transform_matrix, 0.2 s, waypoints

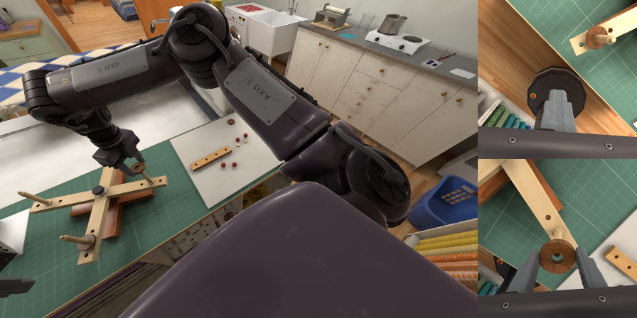R 556 -2 210, 0 0 -100, 56 -83 0, 46. L 384 266 263, 0 0 -100, 50 -86 0, 0. Base. Head -44 54. Camera 109 -48 657, 42 -41 -81, -69 -72 0
right matrix: 0.830 0.558 -0.003 0.556 0.558 -0.830 0.001 -0.002 -0.002 -0.002 -1.000 0.210; gripper: 0.046
left matrix: 0.863 0.505 0.003 0.384 0.505 -0.863 0.000 0.266 0.002 0.002 -1.000 0.263; gripper: 0.000
base: 0.000 0.000 0.000
head: -0.764 0.943

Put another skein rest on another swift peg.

right matrix: 0.830 0.558 -0.004 0.556 0.558 -0.830 0.005 -0.003 0.000 -0.006 -1.000 0.199; gripper: 0.036
